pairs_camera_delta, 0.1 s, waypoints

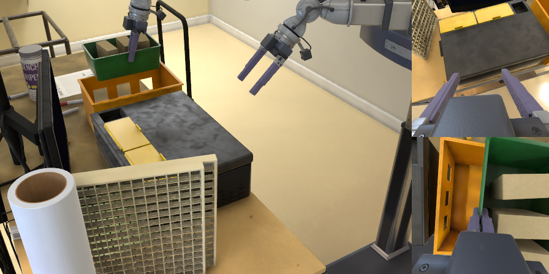R -249 -264 1556, -25 84 48, -45 -54 71, 3. L 113 -144 1256, -62 75 25, -29 -51 81, 80. Camera 847, -3 -84 -54

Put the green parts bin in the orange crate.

R: position x=+20 y=+32 z=-51 rotation rx=+0.0 ry=+0.4 rz=+0.4 grip=-3 | L: position x=+0 y=+0 z=+0 rotation rx=-0.3 ry=-0.8 rz=-0.2
